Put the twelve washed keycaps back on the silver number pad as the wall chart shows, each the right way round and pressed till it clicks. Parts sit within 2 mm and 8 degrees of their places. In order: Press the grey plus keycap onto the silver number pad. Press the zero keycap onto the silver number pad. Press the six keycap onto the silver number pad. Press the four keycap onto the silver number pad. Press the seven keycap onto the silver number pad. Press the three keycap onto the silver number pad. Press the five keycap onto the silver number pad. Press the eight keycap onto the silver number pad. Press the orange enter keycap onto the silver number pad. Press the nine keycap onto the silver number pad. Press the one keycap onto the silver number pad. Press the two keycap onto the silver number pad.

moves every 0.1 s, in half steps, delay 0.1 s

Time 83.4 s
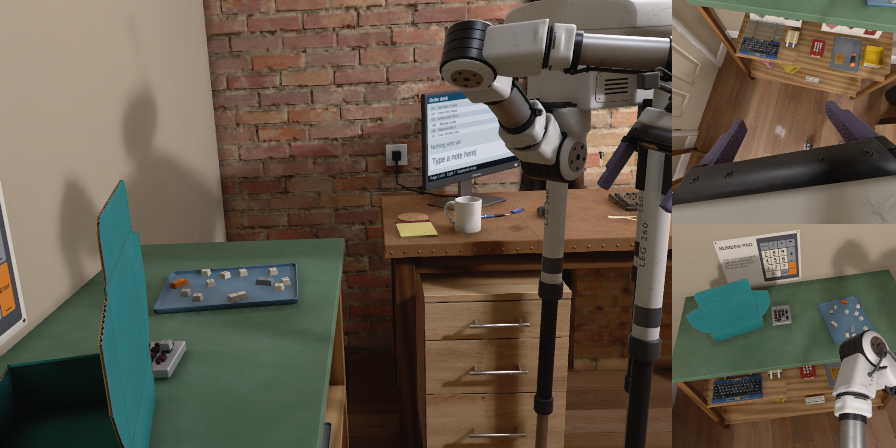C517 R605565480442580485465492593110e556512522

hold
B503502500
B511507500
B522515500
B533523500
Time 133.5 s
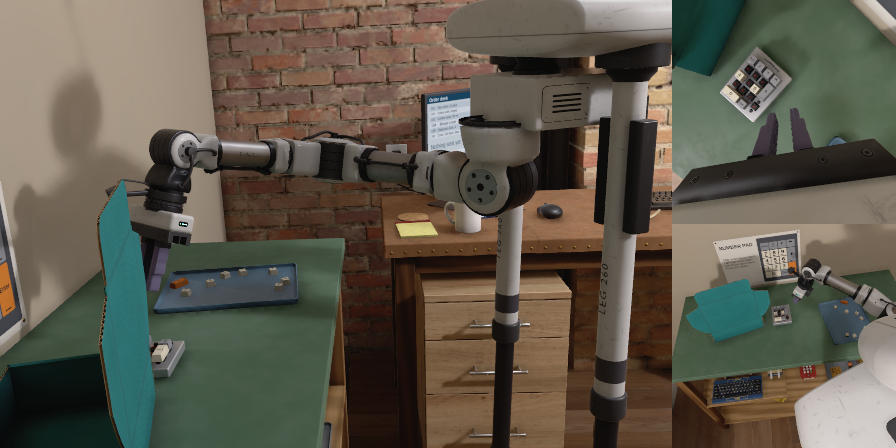C517 R419598506472593475425495566019e499562581

R504502624497578517500
R502508625495576522500
R504514624491574527500
R506528615487568528500
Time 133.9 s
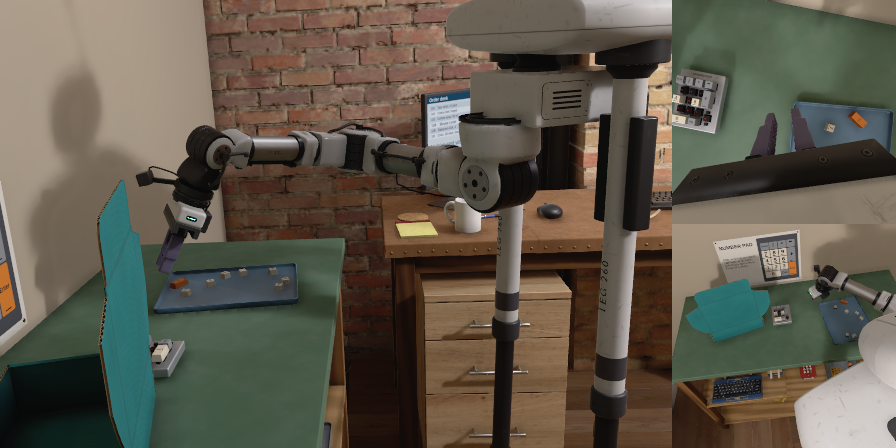C517 R420598531453588494471491595022e513561594

R505544599486560527500
R503558567489542519500
R502562537494524512500
R502550514498510505500
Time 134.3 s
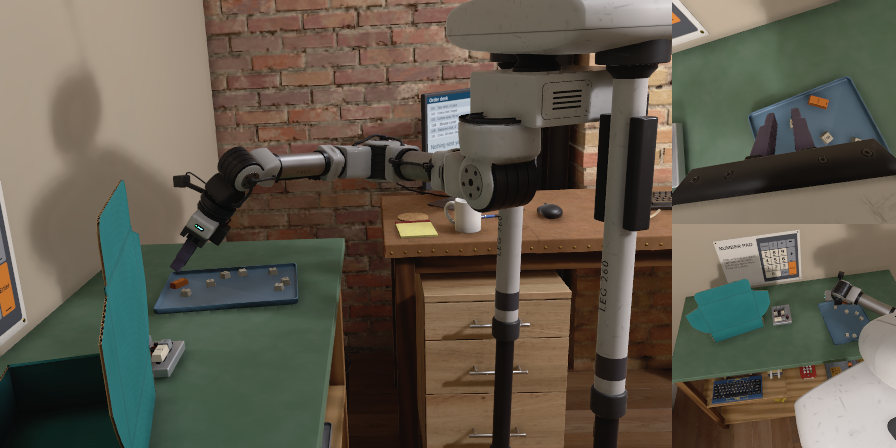C517 R421606551439578509512499599022e525569602

R503534505
R500516500
hold
hold
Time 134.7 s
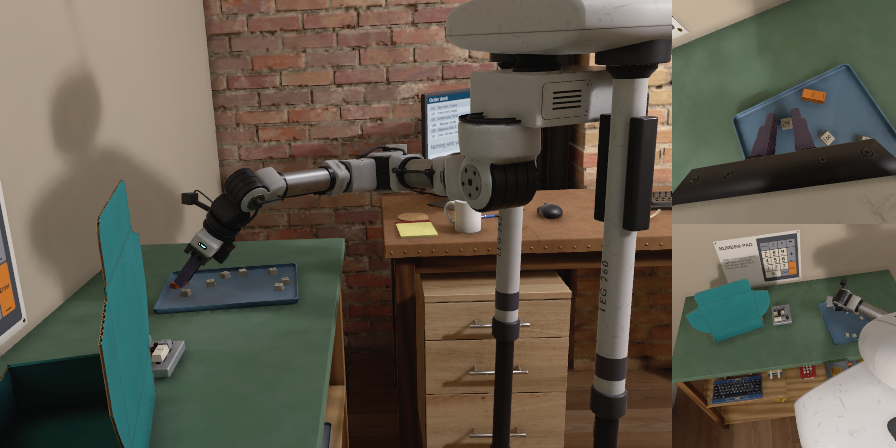C517 R421614553437577511517500599022e527574603

hold
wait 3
R501506502
R499510503
R498514501
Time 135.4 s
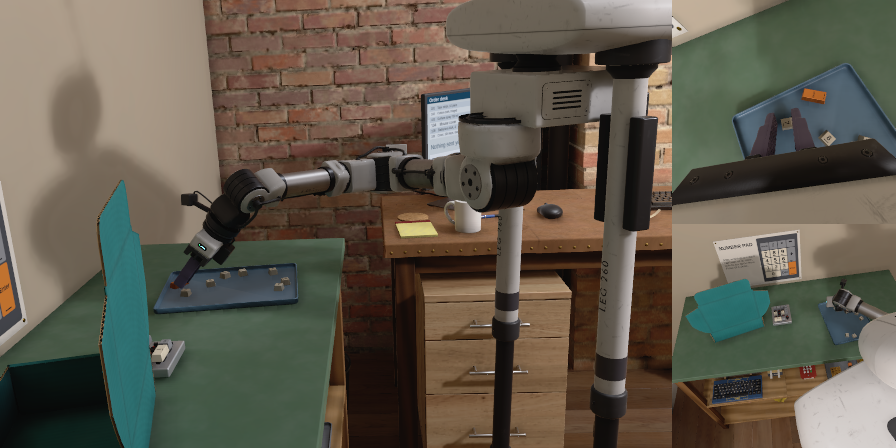C517 R421614553437577511516500599022e527575603

R500514500
R502512499500502500500
R500506500
hold
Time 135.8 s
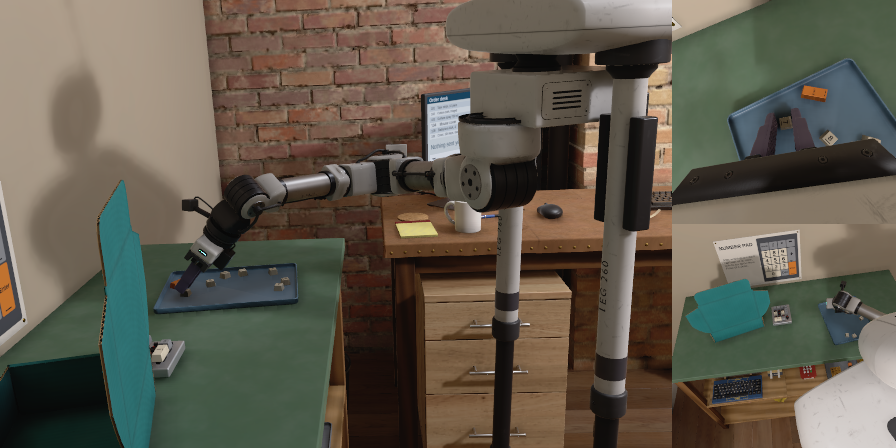C517 R421617553437577511517500598022e527576602

R500502500
R500500500500500500479
hold
hold
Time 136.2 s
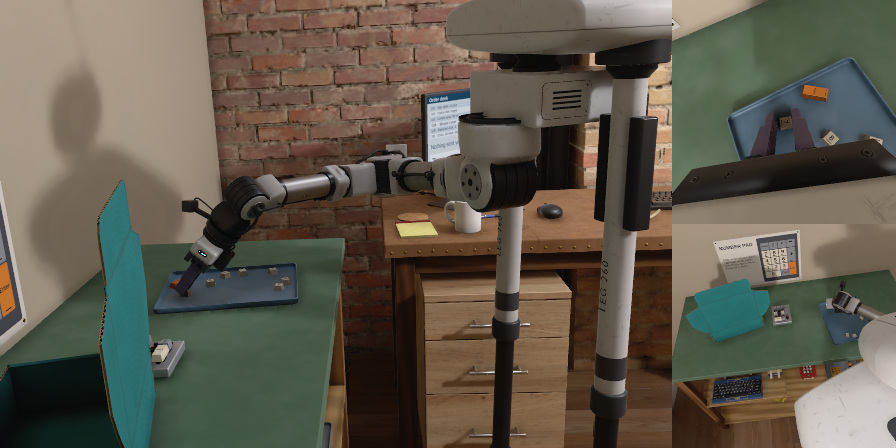C517 R421617552437577511517500598022e527576602

hold
hold
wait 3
R500488500
R501472497500498500500
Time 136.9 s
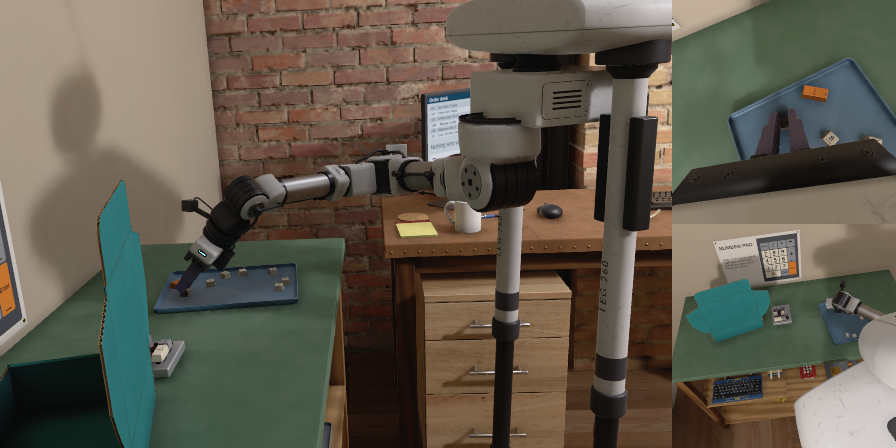C517 R421617552437577511517500598013e527576602

R499446485501492497500
R497430466502482490500
R490428434507460481500
R488440406508440474500
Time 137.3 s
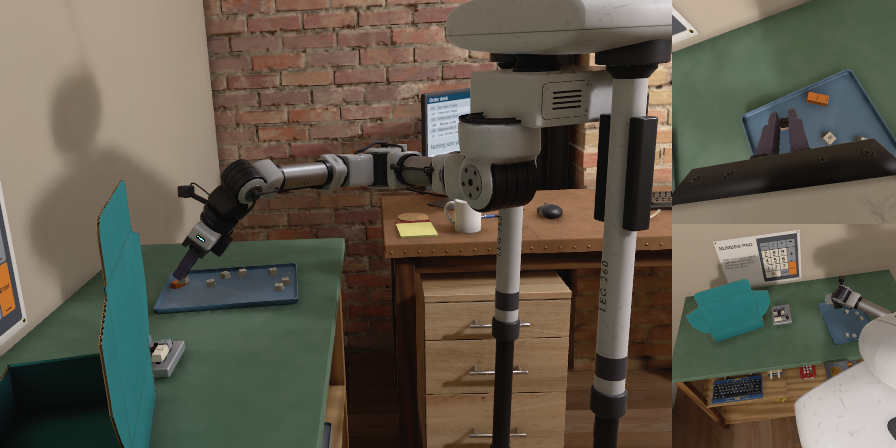C517 R421608550439578508512499599013e525570602

R489458388505426473500
R488474382502422477500
R490488381499422483500
R491496378494422487500
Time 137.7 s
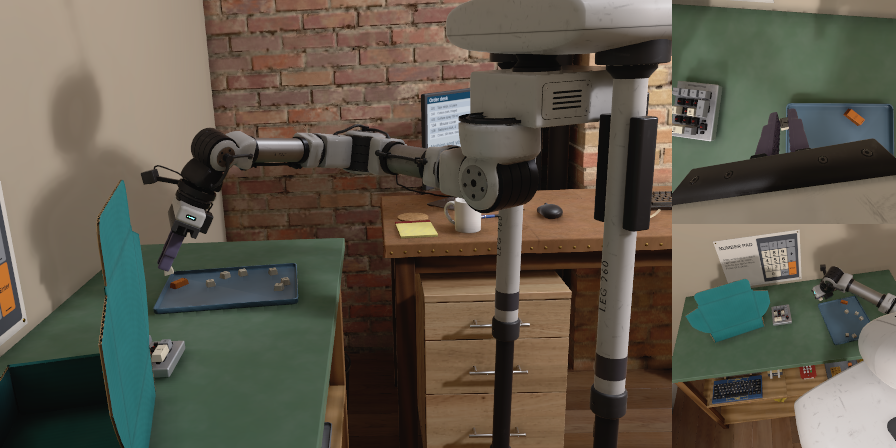C517 R418598529454588487466496594013e512561594

R491500380490420494500
R492502382488420497500e440540435
R493504384484422503500
R493508384479424508500
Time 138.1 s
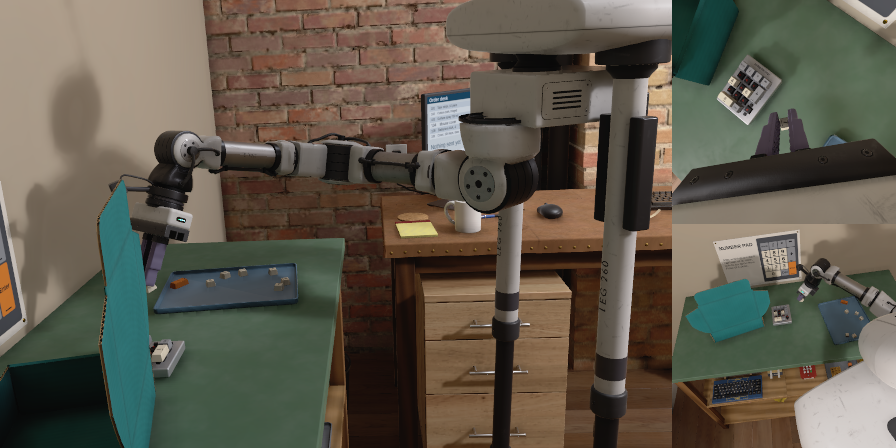C517 R416597505474589462422503562013e499565582

R493514388477430511500
R495522396477438511500
R495534416481454511500
R497540437488472508500
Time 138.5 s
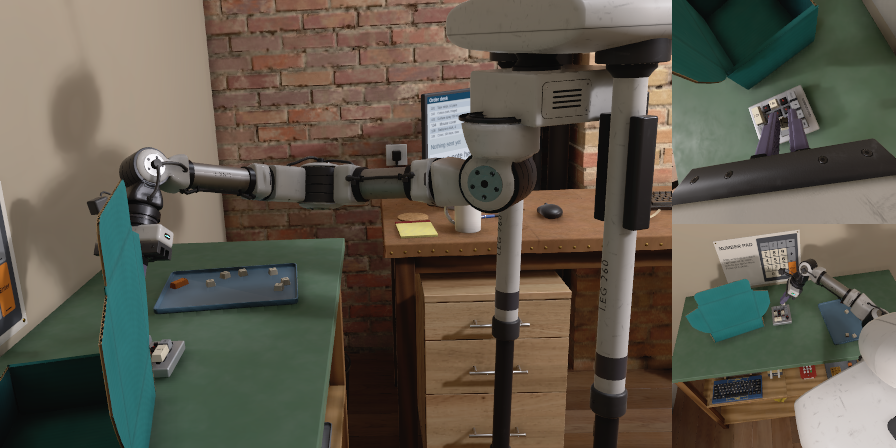C517 R415600483493581441402503517013e490574567

R498536463494488505500
R499528483
R498514496
hold
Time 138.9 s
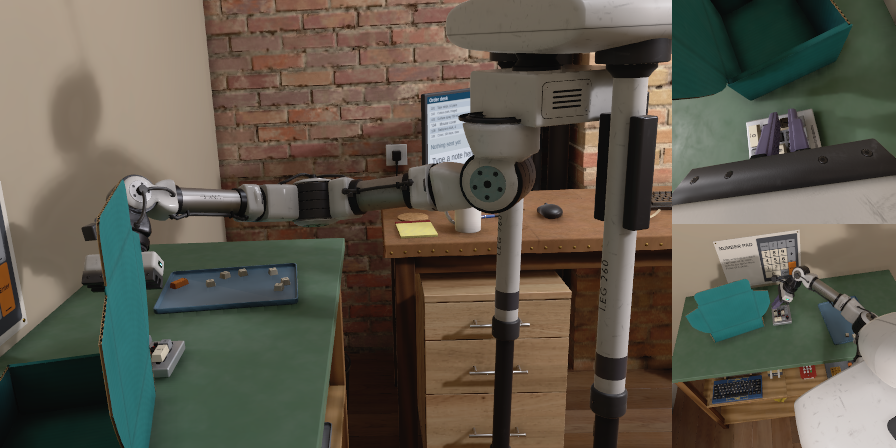C517 R414607474497577436400500504013e488580561

hold
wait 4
R500506500
R498512501499502498500
R498516501
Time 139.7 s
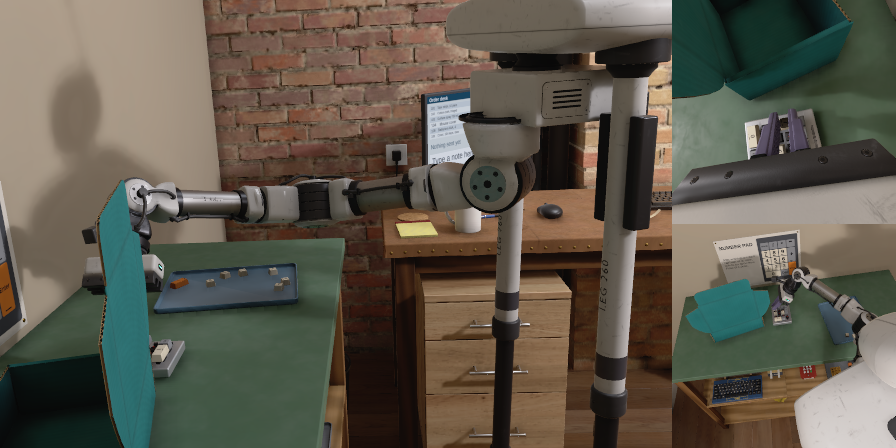C517 R414608474497577436400500504013e488580561

R500514500
R500510500
R500508500
hold
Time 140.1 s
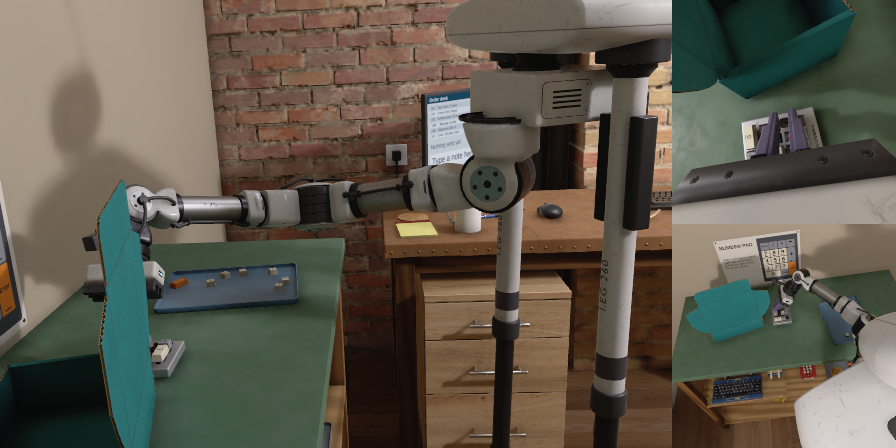C517 R414610474497577436400500505013e488582561

R500504500500500500510
R500502500502500499505
hold
hold
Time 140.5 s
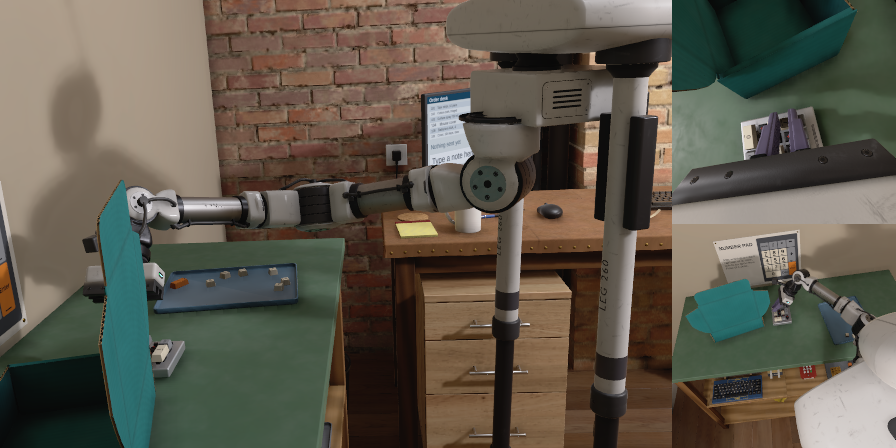C517 R414611474497577436400501505013e488582561

hold
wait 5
R498498501
R498494501
hold
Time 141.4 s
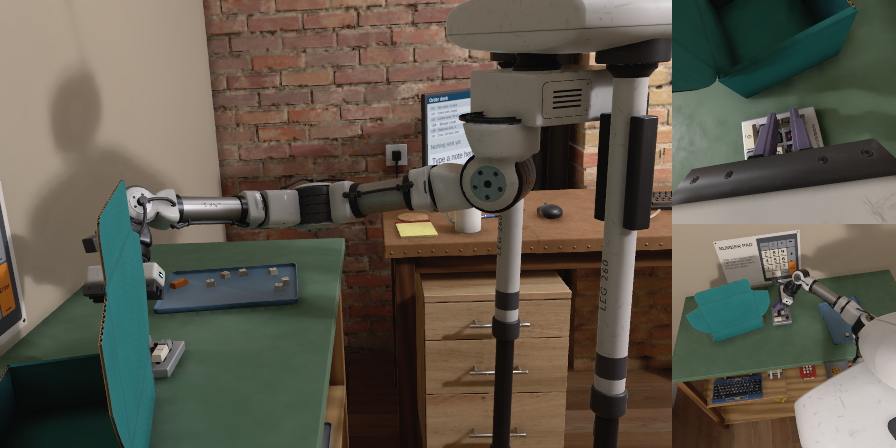C517 R414611474498577436400501505018e488582561

R499496498
hold
R500498500498500501482
hold
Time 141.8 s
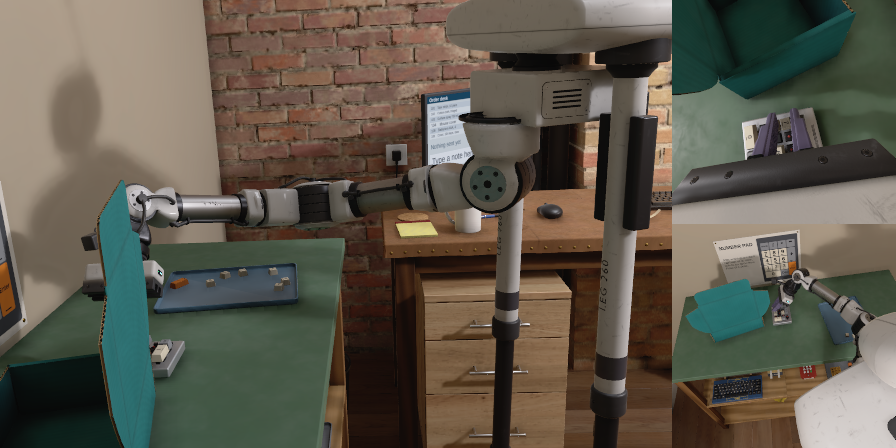C517 R414610474497577436400501505018e488581561

R500500500500500500500
hold
R500500500
hold
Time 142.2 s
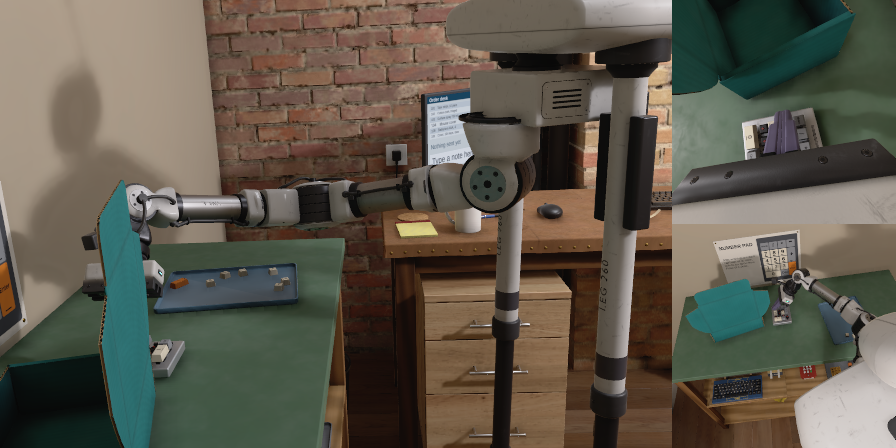C517 R414610474497577436400501505000e488581561

R500502500
R500508500
R501514497
R501516497
